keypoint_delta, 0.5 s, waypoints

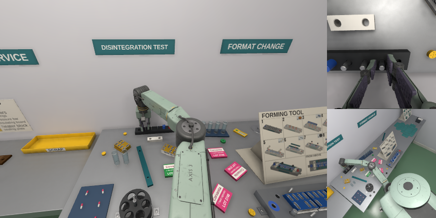R -116 500 658, -1 99 12, -100 0 -9, 24. Base. Camera 541, 0 49 87, 100 0 0

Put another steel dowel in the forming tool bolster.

R500500500477500498524500502 B500500500
